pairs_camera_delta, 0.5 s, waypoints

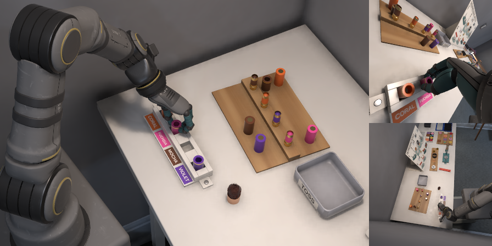R -16 2 1336, -1 60 80, 88 39 -28, 15, tips 13 25 105, 20 51 105, 5 54 106. Base. Camera 1107, 1 -60 -80

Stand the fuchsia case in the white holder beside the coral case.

position x=+2 y=-8 z=-11 rotation rx=+0.0 ry=-0.2 rz=-0.2 grip=+8 thumb thumb_x=+0 thumb_y=-6 thumb_z=+0 index index_x=+0 index_y=+6 index_z=+0 middle middle_x=+0 middle_y=+6 middle_z=+0 | base forward=+0 left=+0 turn_left=+0.0
